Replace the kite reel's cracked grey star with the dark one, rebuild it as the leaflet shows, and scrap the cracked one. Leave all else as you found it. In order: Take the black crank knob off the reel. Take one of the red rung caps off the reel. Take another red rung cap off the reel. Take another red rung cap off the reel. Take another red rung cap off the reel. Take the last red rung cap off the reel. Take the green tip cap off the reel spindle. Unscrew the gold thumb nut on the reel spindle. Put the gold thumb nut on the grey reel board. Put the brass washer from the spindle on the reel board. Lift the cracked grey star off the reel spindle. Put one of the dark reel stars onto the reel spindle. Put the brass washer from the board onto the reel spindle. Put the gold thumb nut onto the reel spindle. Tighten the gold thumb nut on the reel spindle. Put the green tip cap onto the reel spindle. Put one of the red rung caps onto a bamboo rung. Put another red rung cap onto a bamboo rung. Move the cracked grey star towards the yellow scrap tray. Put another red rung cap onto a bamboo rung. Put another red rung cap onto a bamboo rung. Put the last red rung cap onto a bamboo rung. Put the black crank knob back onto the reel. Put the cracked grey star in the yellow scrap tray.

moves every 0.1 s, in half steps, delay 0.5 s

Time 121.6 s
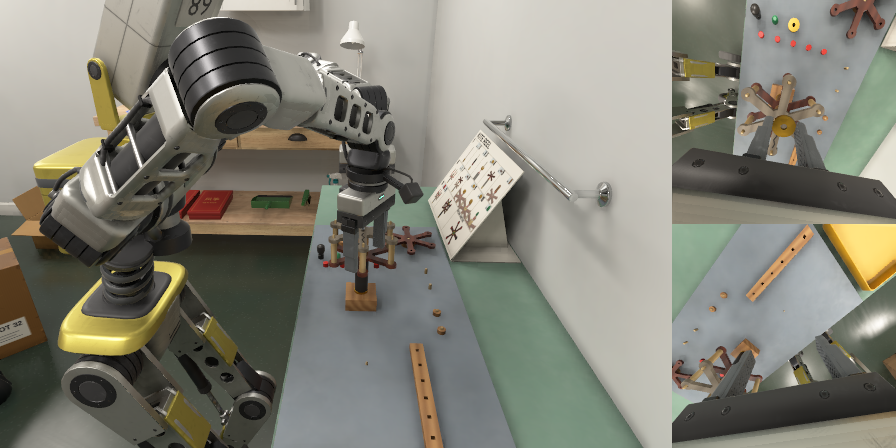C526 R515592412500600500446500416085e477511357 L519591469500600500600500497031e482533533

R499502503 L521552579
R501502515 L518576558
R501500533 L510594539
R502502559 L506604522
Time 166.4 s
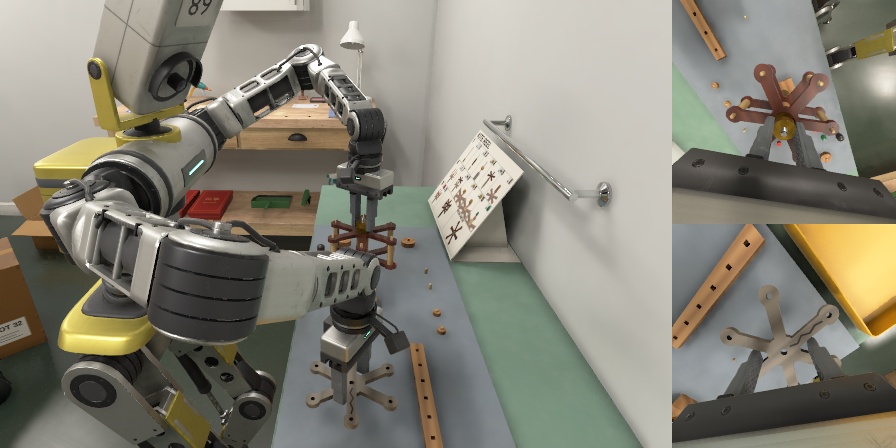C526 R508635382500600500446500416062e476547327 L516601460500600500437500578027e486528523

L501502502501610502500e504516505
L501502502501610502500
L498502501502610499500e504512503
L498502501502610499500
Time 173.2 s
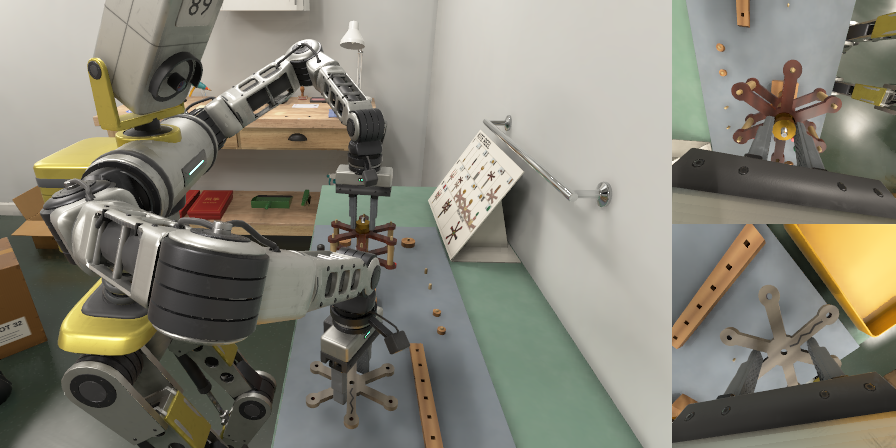C526 R508635382500600500446500416062e476547327 L516601460500600500407500537029e486526522

L500500500500610500500
L500500500501610502500
L500500500501610502500e504514503
L498500501500610500500
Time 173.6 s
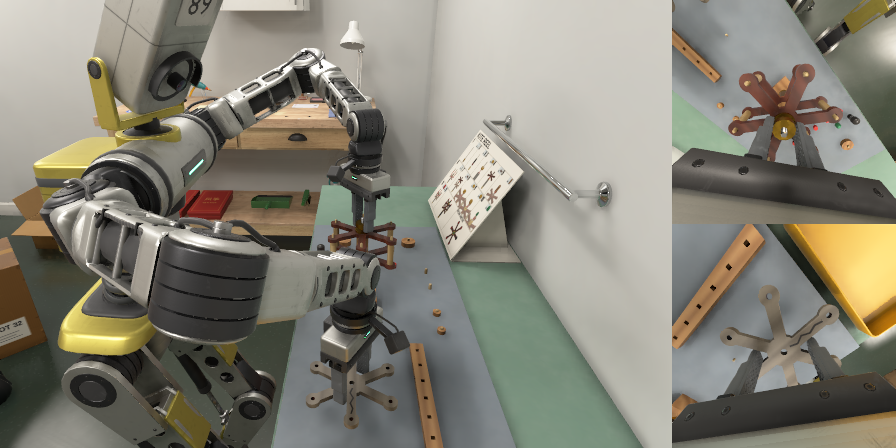C526 R508635382500600500446500416062e476547327 L516602460500600500464500593029e487530524

L498500501500610500500
L500500500500610500500e504512503
L500500500500610500500
L500500500500610500500
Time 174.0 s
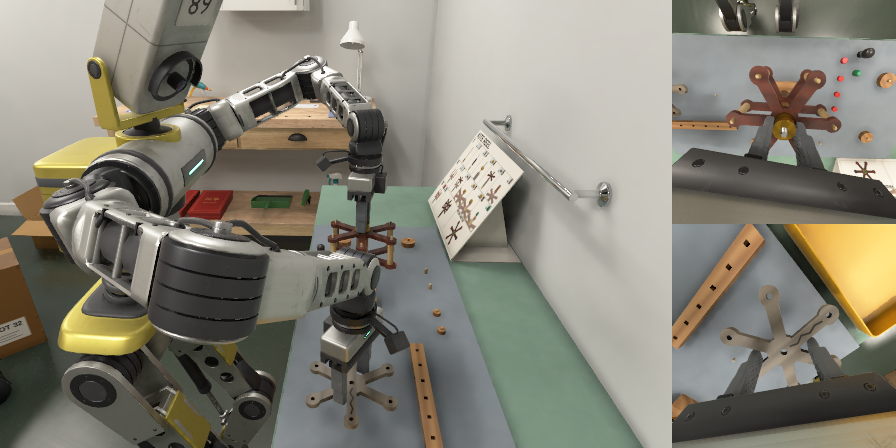C526 R508635382500600500446500416062e476547327 L516602460500600500543500590029e488534525

L500500500500610500500e503510501
L500500500500610500500
L500500500500610500500
L501500502500610500500e501510502
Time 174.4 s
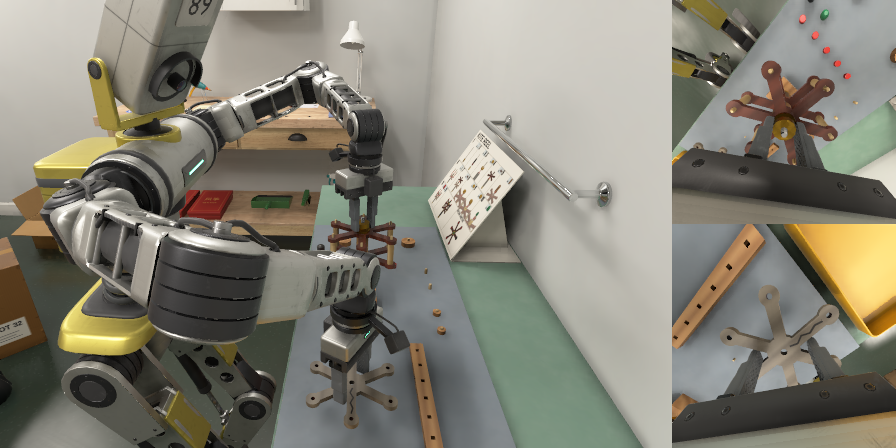C526 R508635382500600500446500416062e476547327 L516602460500600500596500530029e488537526

L500500500500610500500
L498500501500610500500
L500500500500612500500e503510501
L500500500500612500500
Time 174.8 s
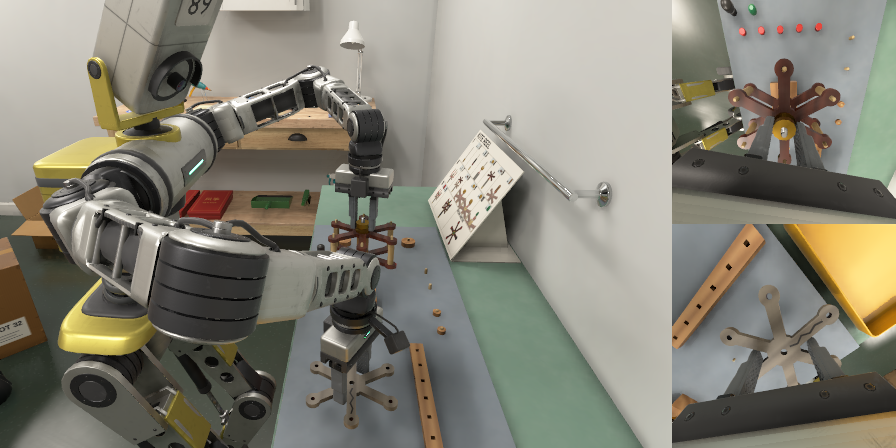C526 R508635382500600500446500416062e476547327 L516602460500600500591500459029e489539526

L500502500502610499500
L500502500502610499500e502506499
L501500502500610500500
L501500502500602500500
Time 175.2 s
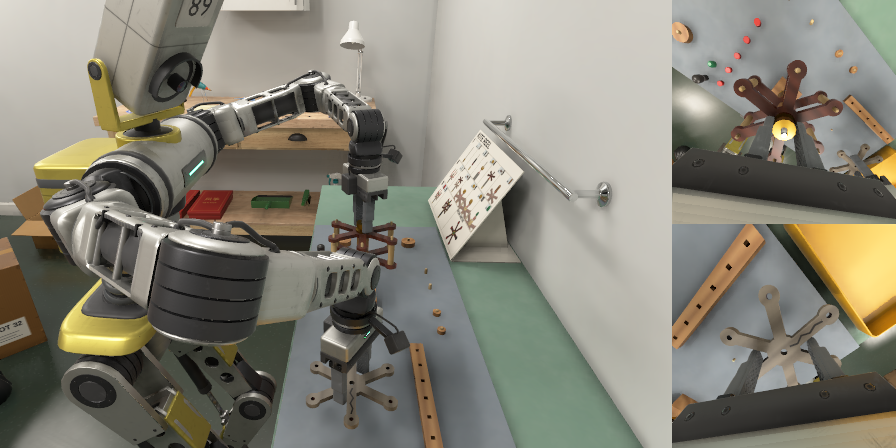C526 R508635382500600500446500416062e476547327 L516602460500600500522500402029e489542527

L500500500500564500500
L500500500502524499514
L500500500502504499507
hold
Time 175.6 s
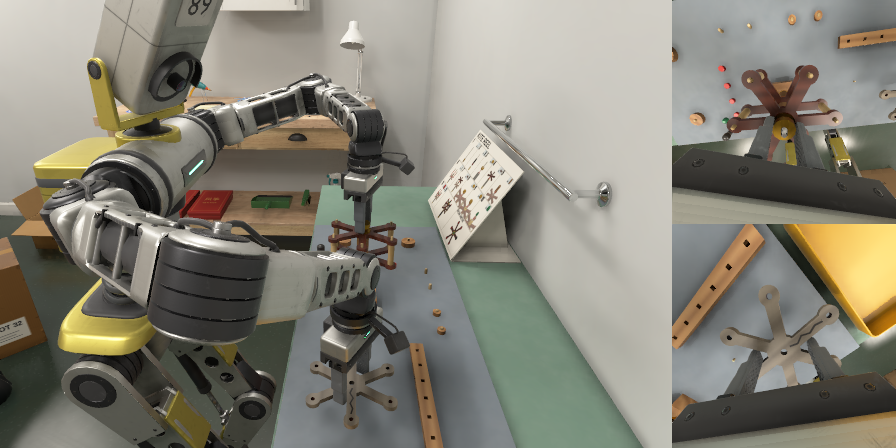C526 R508635382500600500446500416062e476547327 L516602460500600500444500417029e490544527

hold
L500500500500492500500
L500500500500456500500e498492501
L500500500500418500500
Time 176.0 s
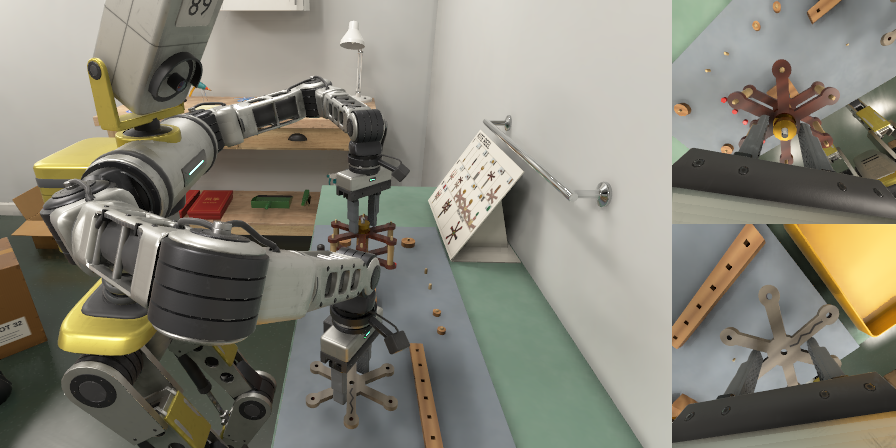C526 R508635382500600500446500416062e476547327 L516602460500600500422500437036e490545527

L500500500500400500500e497486499
L500502500500396500500
L500500500500394500500
L500500500500394500500e499490498
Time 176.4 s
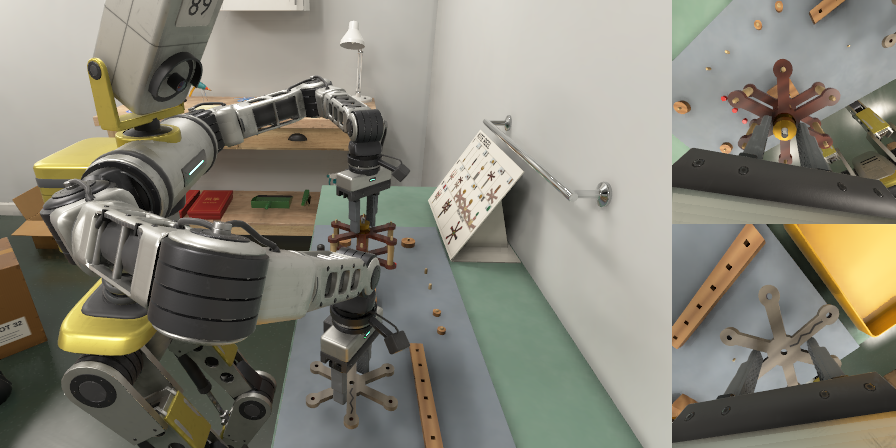C526 R508635382500600500446500416062e476547327 L516602460500600500432500427036e490545527

L500500500500394500500
L500500500500396500500
L500500500500396500500e497488499
L500500500500394500500
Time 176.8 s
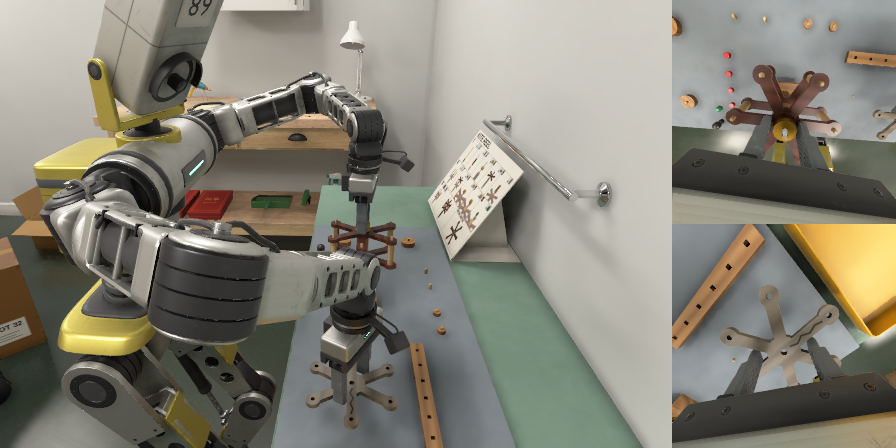C526 R508635382500600500446500416062e476547327 L516602460500600500501500400036e490543527

L500498500500394500500
L500500500500396500500e496484497
L500500500500396500500
L500500500500394500500
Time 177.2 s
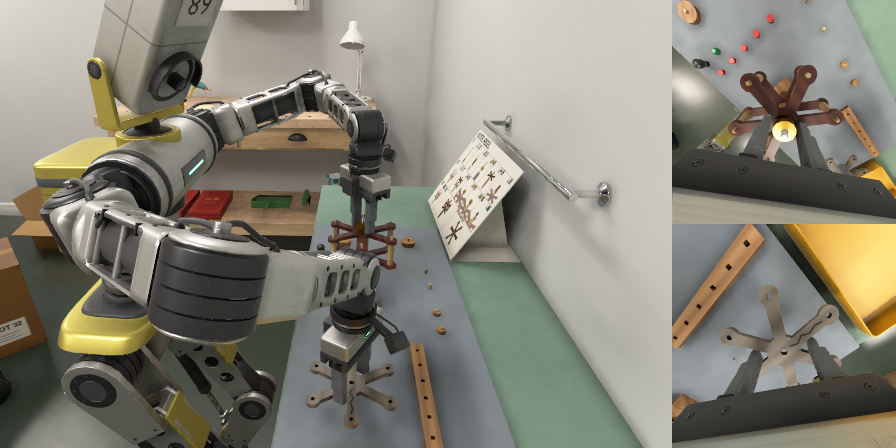C526 R508635382500600500446500416062e476547327 L516602460500600500572500430036e489541527

L500500500500394500500
L500500500500402500500e496484497
L500500500500440500500
L500500500500478500500
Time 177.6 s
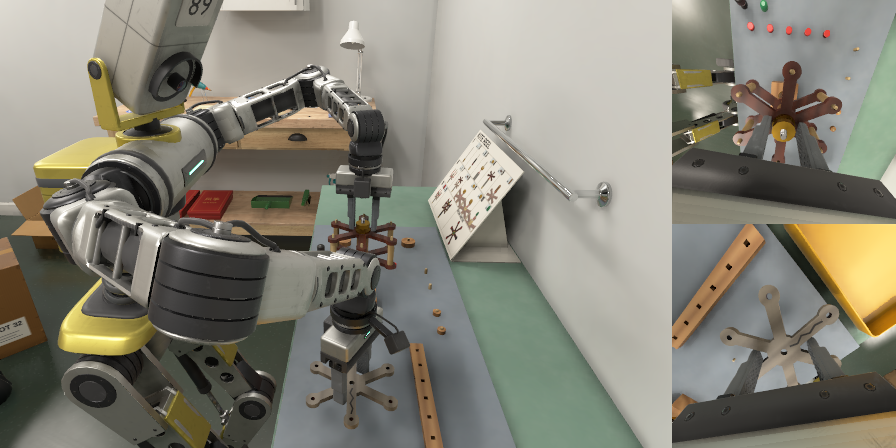C526 R508635382500600500446500416062e476547327 L516602460500600500600500491036e489539526

hold
hold
L500500500500502500464
hold
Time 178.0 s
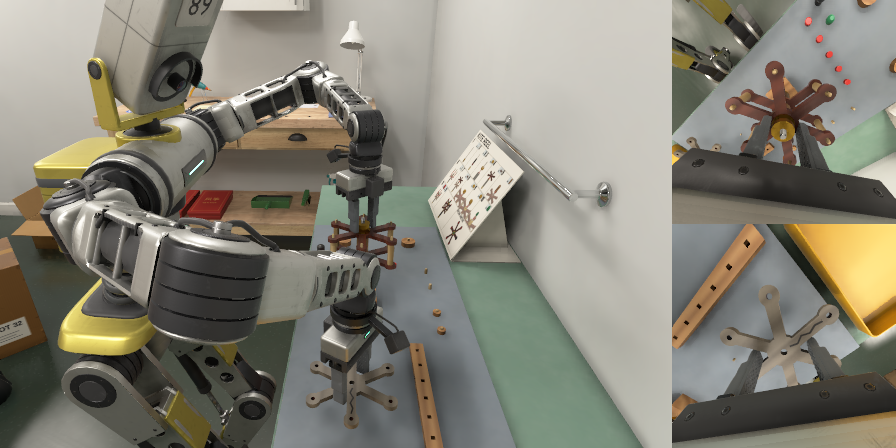C526 R508635382500600500446500416062e476547327 L516602460500600500579500562036e488535525

hold
hold
L500500500500506500500
L500500500500542500500
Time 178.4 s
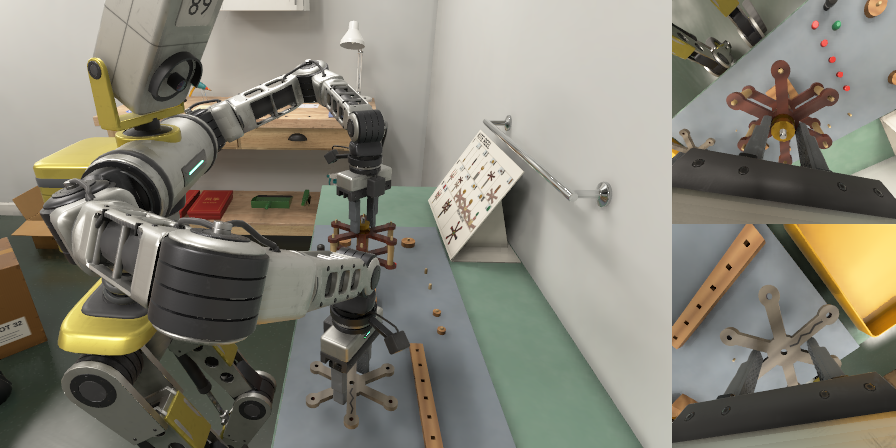C526 R508635382500600500446500416062e476547327 L516602460500600500578500563029e488535525

L500500500500582500500
L500500500500600500500e502510504
L500500500500602500500
L500500500500604500500
L500500500500604500500e503512501
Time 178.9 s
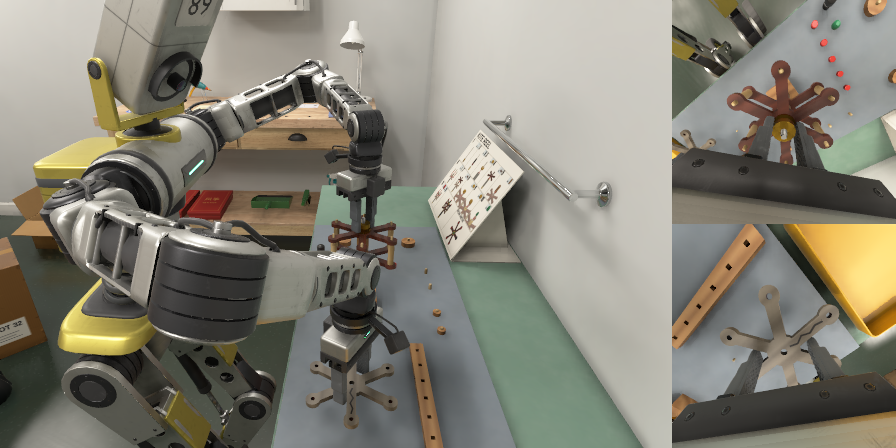C526 R508635382500600500446500416062e476547327 L516602460500600500581500559029e488536526

L498500501500604500500
L498500501500604500500e501508502
L500500500500602500500
L500500500501602502500
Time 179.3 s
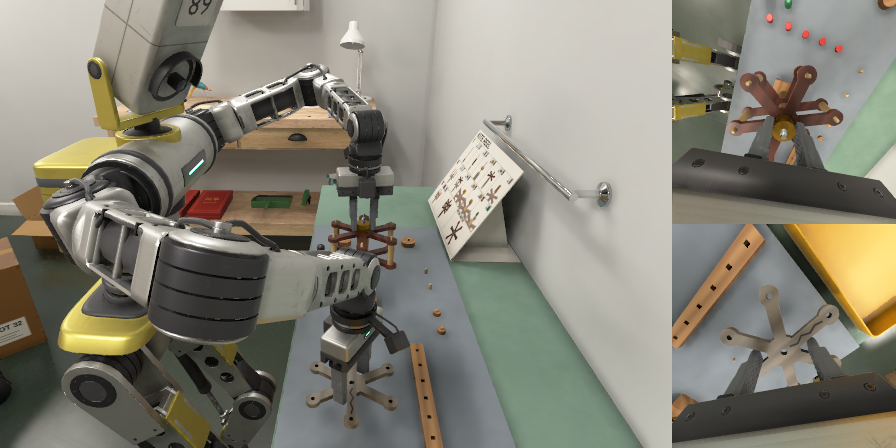C526 R508635382500600500446500416062e476547327 L516602460500600500599500489029e489539526

L500500500501604502500e504510498
L498500501500604500500
L498500501500604500500e499502503
L500500500500604500500
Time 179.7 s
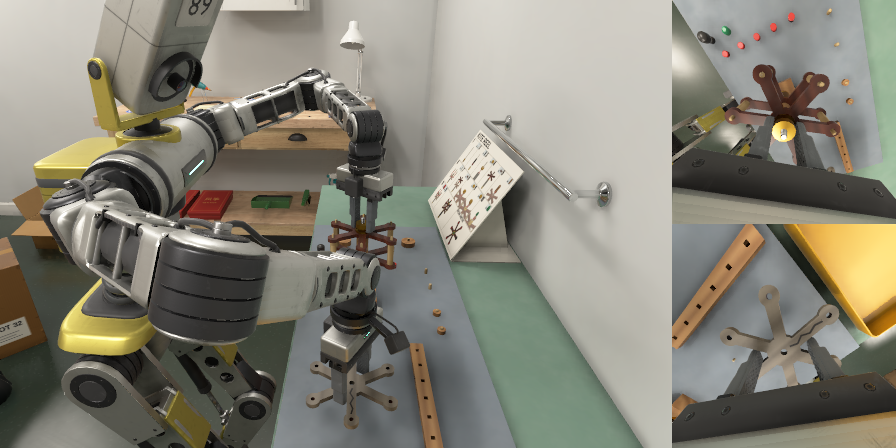C526 R508635382500600500446500416062e476547327 L516602460500600500563500423029e489541527

L500500500500604500500
L500500500500598500500
L501500502500564500500
L501500502500526500500
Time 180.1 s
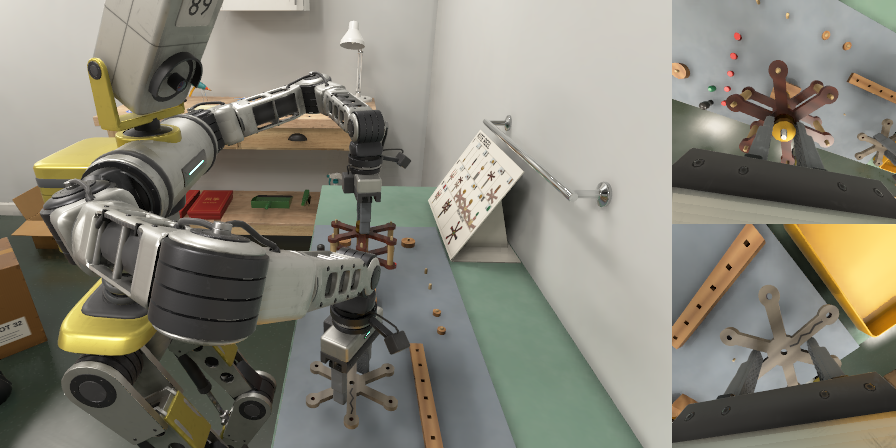C526 R508635382500600500446500416062e476547327 L516602460500600500492500400027e489543527

hold
L500500500
L500500500500500500515
hold
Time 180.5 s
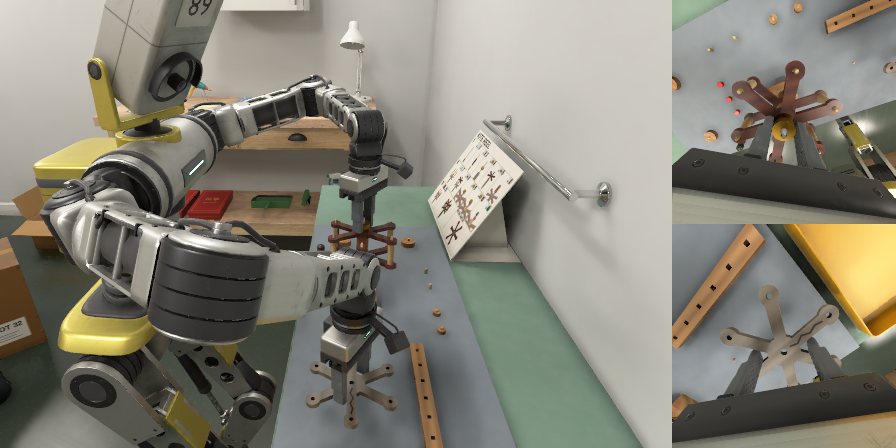C526 R508635382500600500446500416062e476547327 L516602460500600500429500429030e490546527

hold
hold
L500496500
L500480500
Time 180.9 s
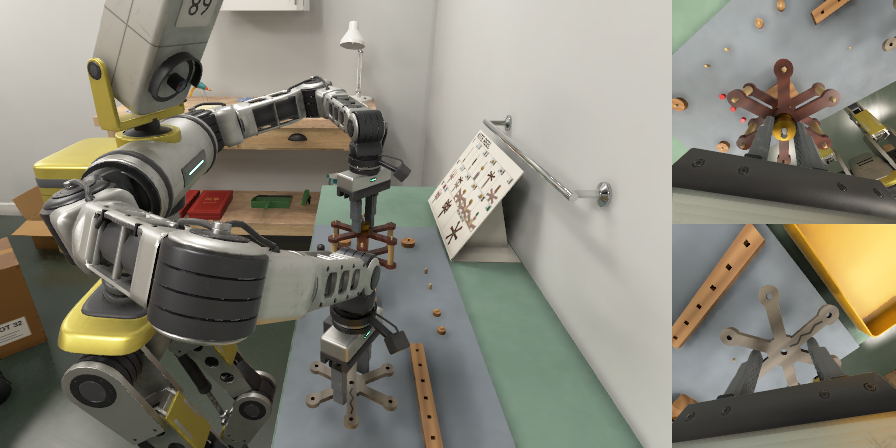C526 R508635382500600500446500416062e476547327 L516602460500600500426500433034e490546527

L500464500e496478500
L498456505e494476501
L496460511502498499500e490478507
L495474518500478500500
L493488526500454500500
